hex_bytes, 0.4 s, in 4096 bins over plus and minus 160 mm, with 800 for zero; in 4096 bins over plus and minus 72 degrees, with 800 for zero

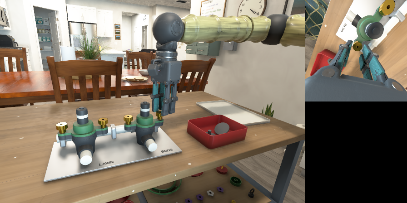R 42 185 516, 0 100 0, -65 0 76, 31. Camera 1105, 1 31 95, 100 -4 0

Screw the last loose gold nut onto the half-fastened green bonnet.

835876808806800335B85
